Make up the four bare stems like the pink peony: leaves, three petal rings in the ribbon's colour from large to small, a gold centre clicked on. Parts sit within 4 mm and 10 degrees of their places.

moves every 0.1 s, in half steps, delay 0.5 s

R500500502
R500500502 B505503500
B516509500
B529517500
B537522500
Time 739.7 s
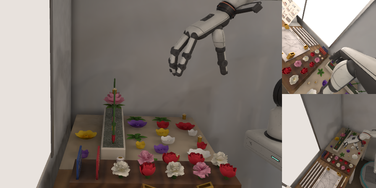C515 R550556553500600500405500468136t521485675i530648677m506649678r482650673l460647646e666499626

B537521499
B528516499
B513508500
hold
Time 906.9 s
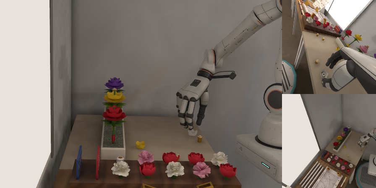C515 R561626633500600499431500428051t521530677i534602678m509603678r486557594l469555584e636498603

R498500498
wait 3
R500512500
R500522500
R500524500
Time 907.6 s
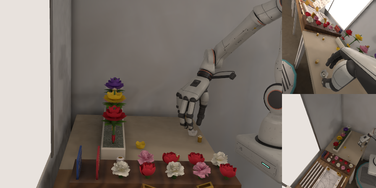C515 R560627633500600500431500428051t521530677i534602678m509603678r486557594l469555584e636498603

R500522500
R502516498
R502508498
hold
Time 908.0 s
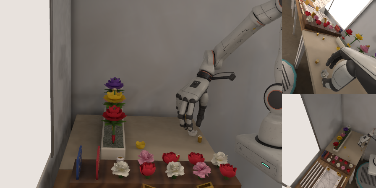C515 R560628633500600500431500428051t521530677i534602678m509603678r486557594l469555584e635498604

R500500500
R500500500t500504500i500496500m500497500
Rt500509500i500491500m500491500
Rt500513500i500487500m500487500
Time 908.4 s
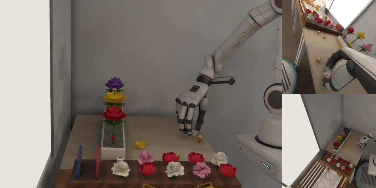C515 R560633633501600500431500428051t521530677i534602678m509603678r486557594l469555584e632498607

Rt500512500i500488500m500488500
Rt500502499i500499499m500499499r500500499
Rt501503498r500501496l501501497
R500498500i499501499r500500496l501501496
R500486500t501506499i499497500m500497499r500500496
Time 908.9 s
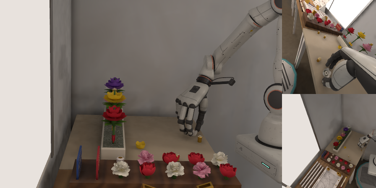C515 R560633633500600500431500428042t521535677i534598678m509599678r486557594l469555584e632498607

R498472500r500501497l500501497
R490454504500508500500
R480438507500516500500t500505499r499501498
R459432516500522500500
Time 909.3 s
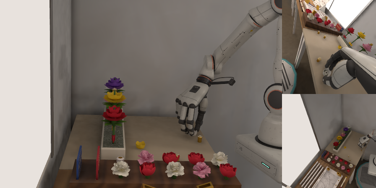C515 R560633633500600500431500428033t521539677i534592678m509593678r486557592l470555583e632498607

R437434525500526500500
R423440532500530500500
R418446534500532500500
R416448536500534502500
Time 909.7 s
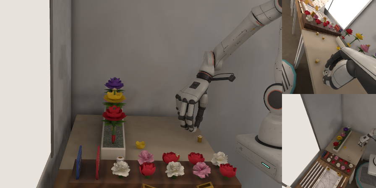C515 R559627633500600500429500429032t522539677i534592678m509593678r486558588l470557579e636498604

R418448536500536502500
R422446538500536502500
R424444540502536504500
R428444538502536504500
